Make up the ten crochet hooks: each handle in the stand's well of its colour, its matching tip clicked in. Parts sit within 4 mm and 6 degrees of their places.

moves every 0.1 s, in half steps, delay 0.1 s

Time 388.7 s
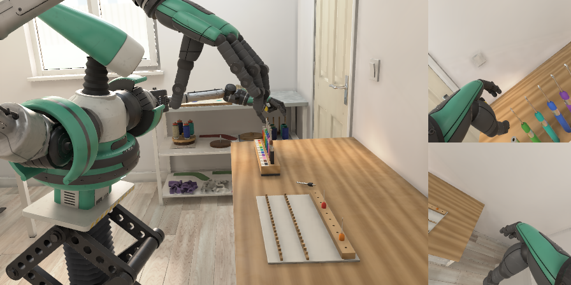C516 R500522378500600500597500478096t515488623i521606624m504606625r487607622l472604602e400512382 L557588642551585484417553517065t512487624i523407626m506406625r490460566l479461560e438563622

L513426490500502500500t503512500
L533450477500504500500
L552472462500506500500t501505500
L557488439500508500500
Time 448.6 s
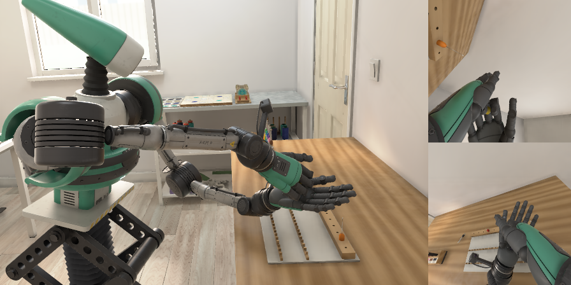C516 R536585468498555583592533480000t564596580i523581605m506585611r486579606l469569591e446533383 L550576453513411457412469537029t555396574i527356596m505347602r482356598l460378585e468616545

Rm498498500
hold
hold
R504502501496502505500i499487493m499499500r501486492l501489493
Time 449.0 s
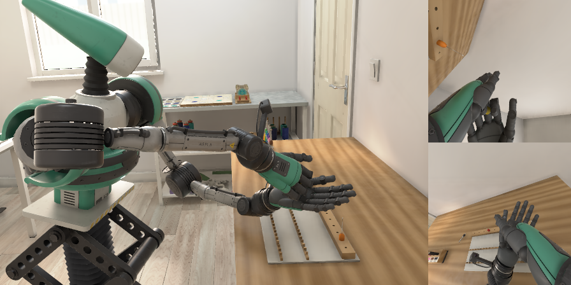C516 R536585468498555584593533481000t564596580i523581605m506585611r486579606l469569591e446534383 L550576454513411457412469537029t555396574i527356596m505347602r482356598l460378585e467616545

R511502504490504509500 L501498503
R514502508487504510500i499488492r501487492l501490493
R514502508488502508500i500497498m500492495r500497498l500498498
R511502504491502507500t498501500i500497497m500492494r500497497l500498498
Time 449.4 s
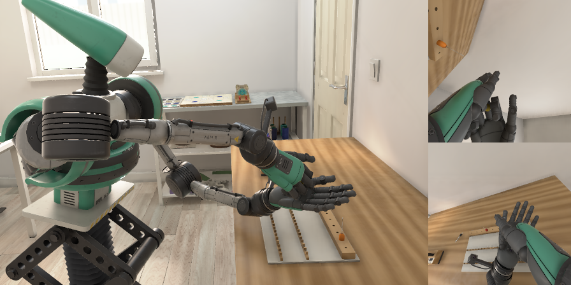C516 R537585468496559581591536478000t564596580i522568598m505585611r487565598l470558584e449531386 L550576454513411457412469537029t555396574i527356596m505347602r482356598l460378585e468616545

R509502504491502505500t497501500i500496497m500492495r500497497l500498498
R506500502i500497497m500494497
Rt497501500i500498498m500496498r500498498
R500498500t496502499
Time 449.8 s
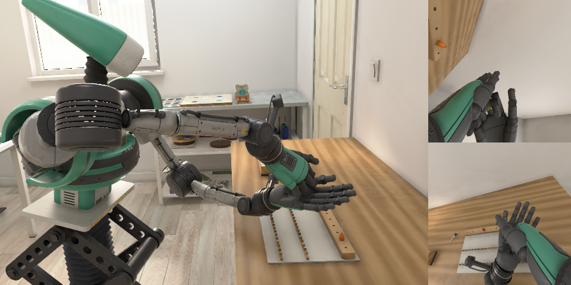C516 R539586469495563577589538475000t562597579i522564594m505575605r488561595l470555582e452529389 L550576454513411457412469537029t555396574i527356596m505347602r482356598l460378585e468616546

hold
Rt497501499
hold
Rt501500500
hold
Rt502499500
R501494498t501499500
R501488496t502499500
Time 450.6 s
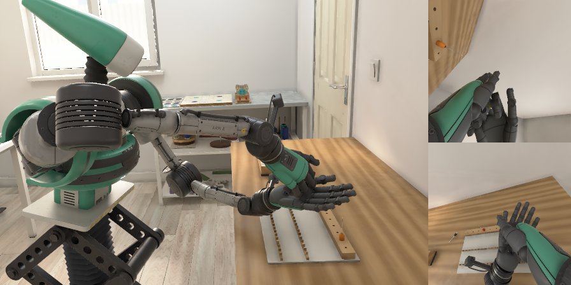C516 R539586469495563577589538475000t559599579i522563593m505573604r487561594l470555581e452529389 L550576454513411457412469537029t555396574i527356596m505347602r482356598l460378585e468616546

R503484493t502499501
R501484492
R501484492t501499501
R503486493
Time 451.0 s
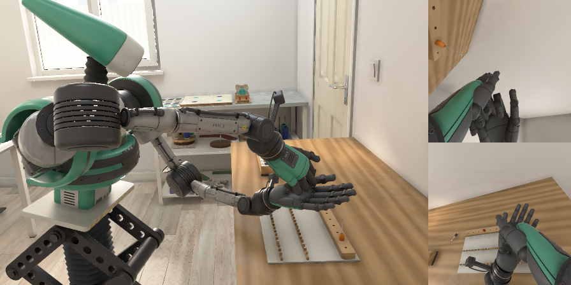C516 R540584468494563577589538476000t561597579i522563593m505573604r487561594l470555581e451528389 L550576454512411457412470537029t555396574i527356596m505347602r482356598l460378585e468616546

R502490494t501500500
R502492494t501500500
hold
hold
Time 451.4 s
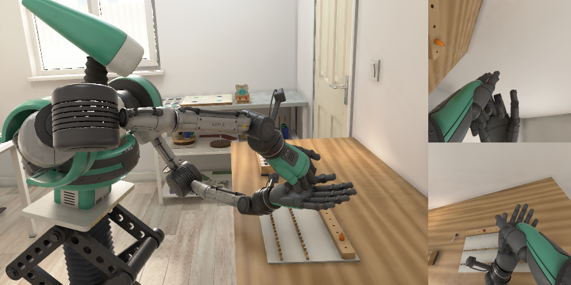C516 R540583468494563578589538476000t562597580i522563593m505574605r487560593l470555581e451529388 L550575453512411457412470537029t555396574i527356596m505347602r482356598l460378585e468616545

R501492496498502499500
hold
hold
R503494497
hold
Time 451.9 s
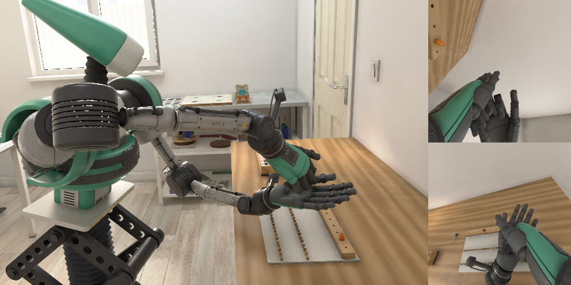C516 R540583468494563578589539476000t562597580i522563593m505574605r487560593l470555581e451528388 L550575453512411457412470537029t555396574i527356596m505347602r482356598l460378585e468616545

R503488493
R502482490t501500500
R503478486
R502482490
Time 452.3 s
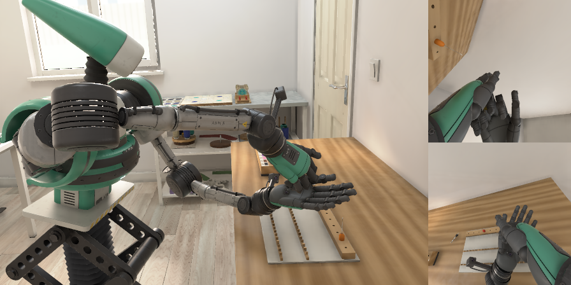C516 R540581467494563578589539475000t562597580i522563593m506574605r487560593l470555581e450528388 L550576453513411457412470537029t555396574i527356596m505347602r482356598l460378585e468616545

hold
Rt501499500
R500500500
hold
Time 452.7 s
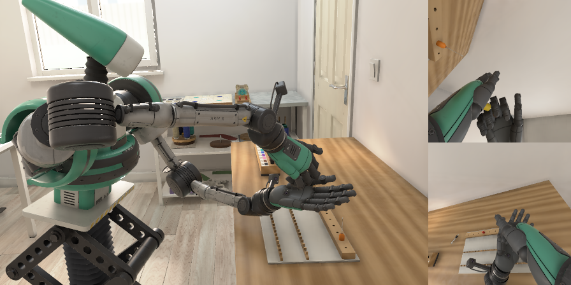C516 R540579465495563577589538475000t563596580i522563593m505573604r487560593l470555581e450528388 L550576454513411457412469537029t555396574i527356596m505347602r482356598l460378585e468616546

Rt499500500
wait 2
R500488494493498501500
R503476486484498502500
R513472477475498503500
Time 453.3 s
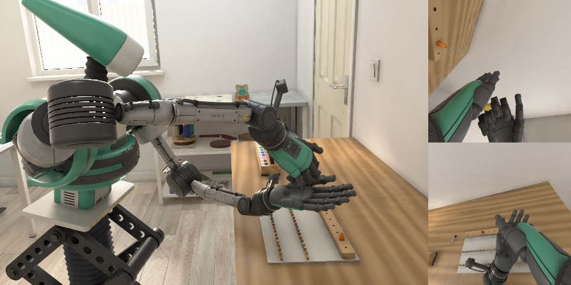C516 R540578465494565576589538475000t563596580i522563593m505573604r487560593l470555581e450527388 L550576454513411457412469537029t555396574i527356596m505347602r482356598l460378585e468616546

R520480471468496505500t502499500i500502503m500494497r500502503l500501501
R524488467465496506500
R524494467466496504500e525496525
R523496468471498503500e523520511
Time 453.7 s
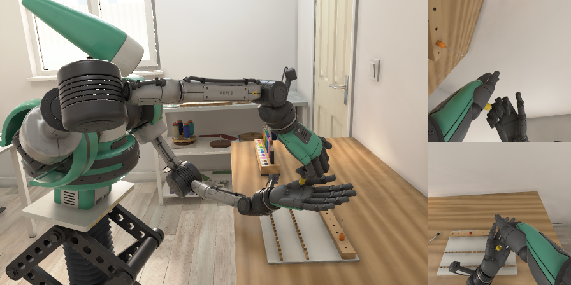C516 R544575458490579561588535469000t564596580i522565596m505569602r487562596l470556582e452521394 L550576454513411457412470537029t555396574i527356596m505347602r482356598l460378585e468616546

R519498473480498503500e525540501
R511500483488500502500e516534498
Re503514497
R500500500
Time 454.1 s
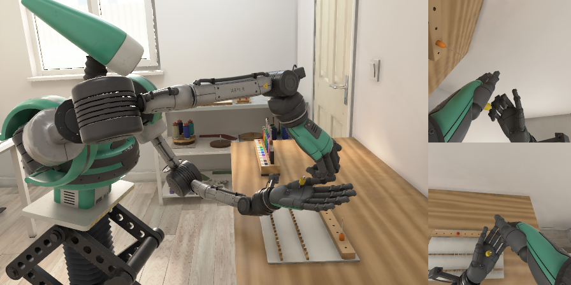C516 R548575452488587547588531465000t564595580i522565596m505567601r487562596l470556582e457527395 L550576454513411457412469537029t555396574i527356596m505347602r482356598l460378585e468616546

hold
hold
hold
Rt507491506i499502509m500498499
Rt511463524i497513523m500491494r500494496l501498499
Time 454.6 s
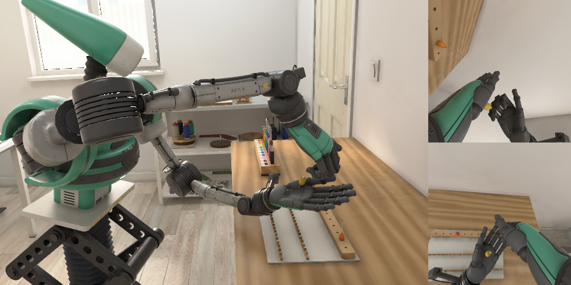C516 R548574452488587547588531465000t564595580i522565596m505567601r487562596l470556582e457527395 L550576454513411457412469537029t555396574i527356596m505347602r482356598l460378585e468616546

Rt495432540i495530527m500484489r501484489l503491494
Rt458411538i494535517m501479481r502481476l506485486
Rt446430523i495523505m501485480r502485478l509487482
Rt454455505i498510499m501493486r502493483l507492485
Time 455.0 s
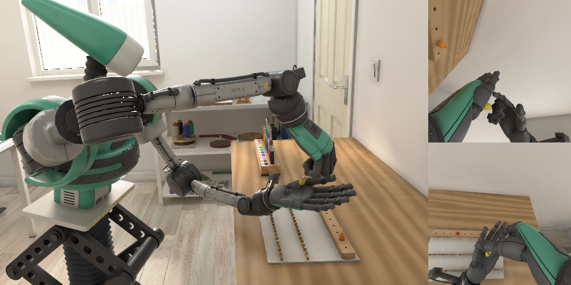C516 R548575452488587547588531465039t551519624i517599625m505548586r489545579l474545573e457527395 L550576454513411457412469537029t555396574i527356596m505347602r482356598l460378585e468616546

Rt477479497i499504499m501498493r501498492l503497491
Rt490491497m500499497r500499495l501499495
hold
Rt498503501i500498501m500500499r500499499
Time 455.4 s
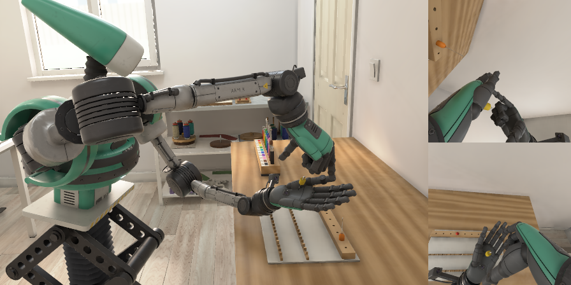C516 R548574452488587547588531465071t516489623i515606624m506543575r490541567l479539560e457527395 L550576454513411457412469537029t555396574i527356596m505347602r482356598l460378585e468616546

Rt499509501i500492502
Rt500514501i500489502
Rt500513500i500488501
Rt500511500i500489500
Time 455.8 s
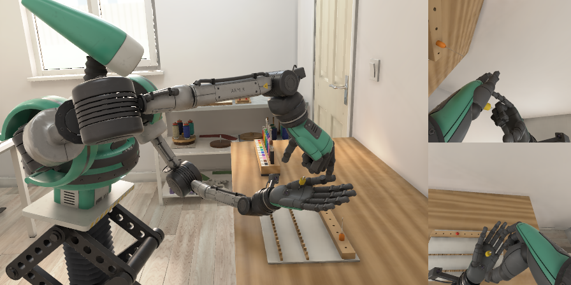C516 R548575452488587547588531465055t515500625i515596626m506544574r490540566l479539560e457527395 L550576454513411457412469537029t555396574i527356596m505347602r482356598l460378585e468616546

Rt500512500i500490500
Rt500515500i500490500
Rt500513500i500489500
Rt500510500i500489500
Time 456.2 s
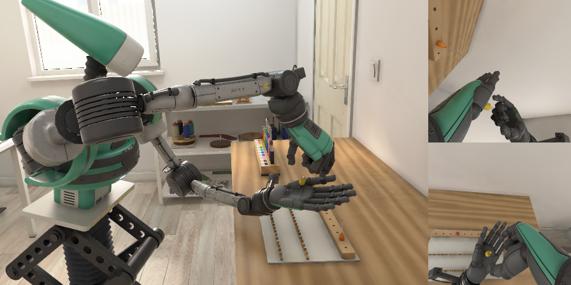C516 R548575452488587547588531465033t515515624i515583626m506544574r490540566l479539560e457527395 L550576454513411457412469537029t555396574i527356596m505347602r482356598l460378585e468616546

Rt500508500i500488500
Rt500508500i500488500
Rt501506498i501491498m500500499r500500499
Rt500499500i500497500m499500500r500501500
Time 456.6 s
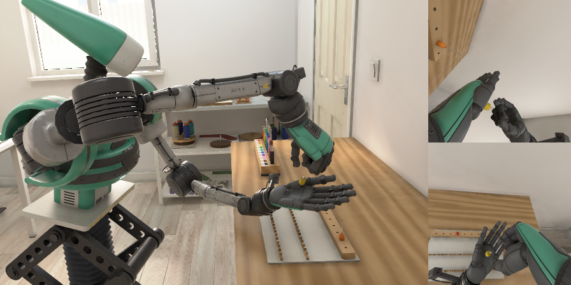C516 R548575452488587547588531465016t515525625i515569626m506544574r490540566l479539560e457527395 L550576454513411457412469537029t555396574i527356596m505347602r482356598l460378585e468616546

Rt500499500i500499500m499500500r500501500
Rt500511498i501487497m500500499r500500499l500500499
Rt500501500i500499500m501500500r500499500l501500500
Rt500505499i500495499
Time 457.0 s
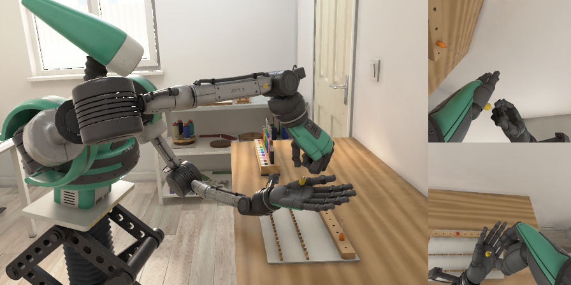C516 R548575452488587547588531465006t515530623i516560624m506544574r490541566l479539559e457527395 L550576454513411457412469537029t555396574i527356596m505347602r482356598l460378585e468616546

Rt500496501i499507501m500500501r500500501l500500501
Rt500498501i499504501
hold
hold
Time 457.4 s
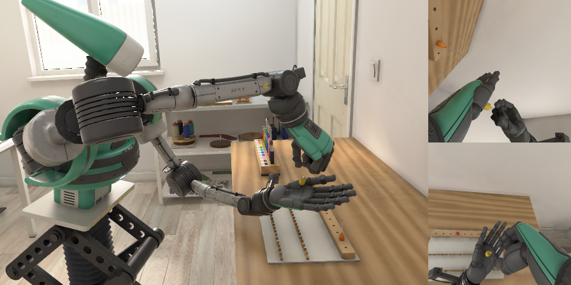C516 R548575452488587547588531465012t515528624i515566626m506544574r490540566l478539560e457527395 L550576454513411457412469537029t555396574i527356596m505347602r482356598l460378585e468616546

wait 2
R499502502
R499504504
R498508506
R498508506
R498510506
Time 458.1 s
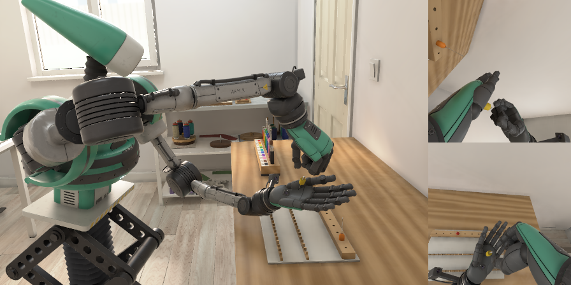C516 R548575453488587547588531465012t515528624i515566626m506544574r490540566l478539560e457527395 L550576454513411457412469537029t555396574i527356596m505347602r482356598l460378585e468616546

R497510507
R497512507
R499512508e503514497
R500510506
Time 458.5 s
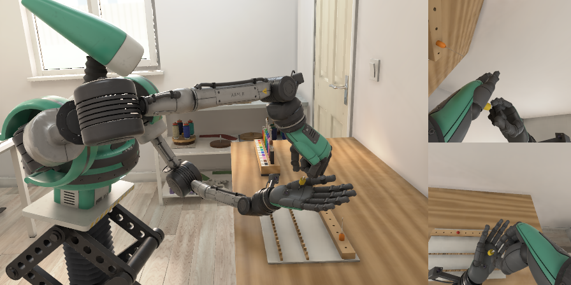C516 R547578454488587547588531465012t515528624i515566626m506544574r490540566l478539560e458528395 L550576454513411457412469537029t555396574i527356596m505347602r482356598l460378585e468616546

R499508504
R499504504
hold
hold
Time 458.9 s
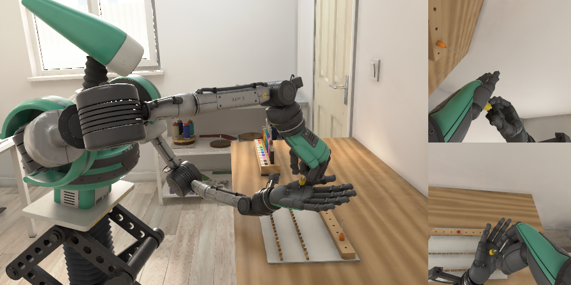C516 R547580455488587547588531465012t515528624i515566626m506544574r490540566l478539560e458530395 L550576454513411457412469537029t555396574i527356596m505347602r482356598l460378585e468616546

hold
hold
R499508502e501510496
R500516506e506518500
R498520510e507522499
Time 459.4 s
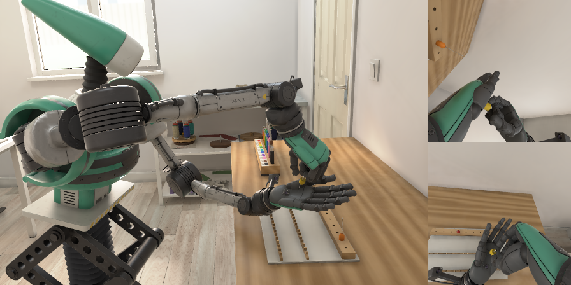C516 R547581456488587547588531465012t515528624i515566626m506544574r490540566l478539560e458530395 L550576454513411457412470537029t555396574i527356596m505347602r482356598l460378585e468616546

R497520512e503520497
R496518511e504512500
R496514509e501510498
R498512506e503512499
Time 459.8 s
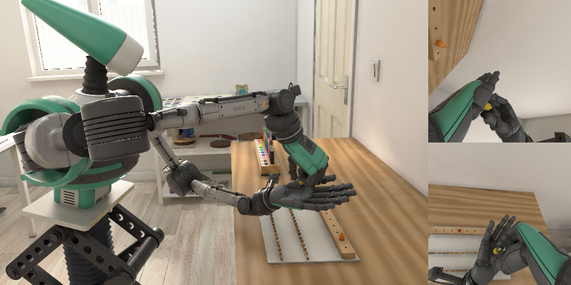C516 R547584458488587547588531465012t515528624i515566626m506544574r490540566l478539560e460534395 L550576454512411457412470537029t555396574i527356596m505347602r482356598l460378585e468616546

R500504504e499508497
hold
hold
hold
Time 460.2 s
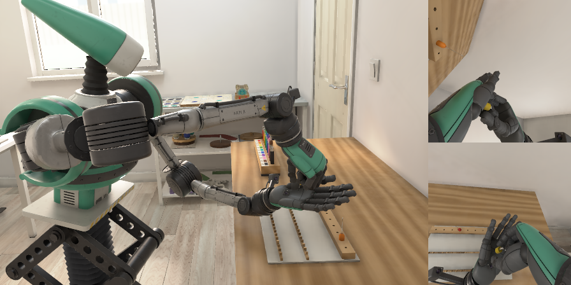C516 R547586459488587547588531465012t515528624i515566626m506544574r490540566l478539560e460536395 L550576454513411457412469537029t555396574i527356596m505347602r482356598l460378585e468616546

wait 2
Rt500506500i500494500
hold
Ri501494500
Rt500505500i501493500
Rt500504500i501494500
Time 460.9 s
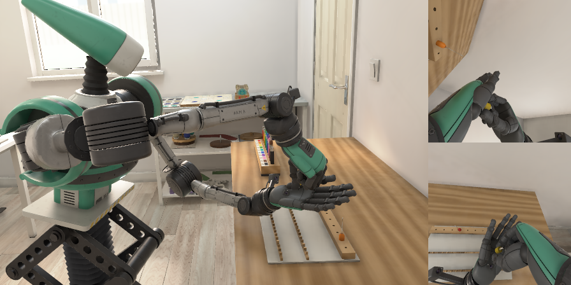C516 R547586459488587547588531465004t515533624i515560626m506544574r490540566l478539560e460536395 L550576454513411457412469537029t555396574i527356596m505347602r482356598l460378585e468616546

Rt500501500i500497499
Rt502516494i503483493m500500498r500500498l501500498
Rt504532485i506469483m500500497r500500497
Rt506542476i509460474m500500497l501500497
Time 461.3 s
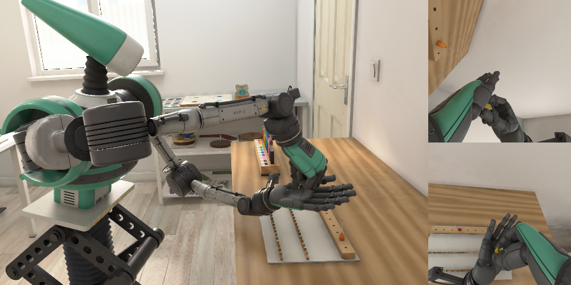C516 R547586459488587547588531465002t515534625i516558626m506544574r490540566l478539560e460536395 L550576454513411457412469537029t555396574i527356596m505347602r482356598l460378585e468616546

Rt505539477m500500497r500500497
Rt505538478m500500497r500500497l501500497
Rt505534479i507467477m500500497r500500497
Ri508466477m500500497r500500497l500500498
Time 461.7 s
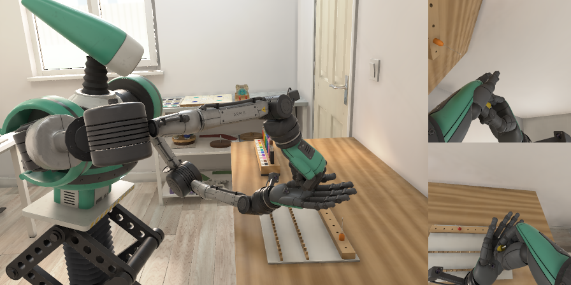C516 R546588459488587547588532465000t515541622i517552624m506544570r490540562l479539556e460536395 L550575453512411457412470537029t555396574i527356596m505347602r482356598l460378585e468616545

Rm500500497r500500497l500500498
hold
Rt506534480m500500497r500501497l500501498
hold
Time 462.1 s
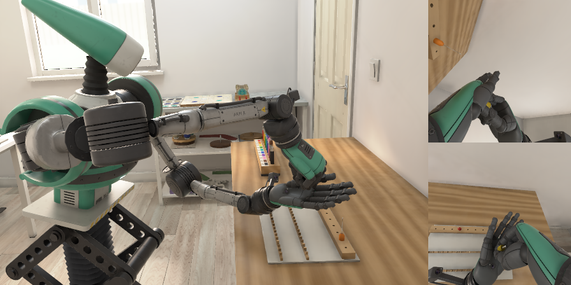C516 R546588459488587547588531465000t515541622i517552624m506544567r490540559l479539554e460536395 L550575453513411457412470537029t555396574i527356596m505347602r482356598l460378585e468616545

hold
R503484493m500501498r499501499l500501499
R504478491
R504474489
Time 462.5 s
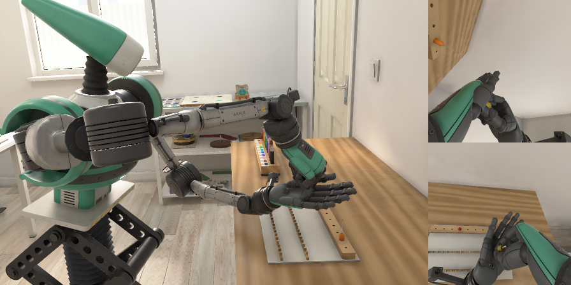C516 R546587459488587547588531465000t515541622i517552624m506544565r490541557l479540552e460536395 L550575453513411457412470537029t555396574i527356596m505347602r482356598l460378585e468616545

R506472485m500500499r500502499l500501499e494480500
R507470483501500498500e492480499
R507468483e494488498
R506468485
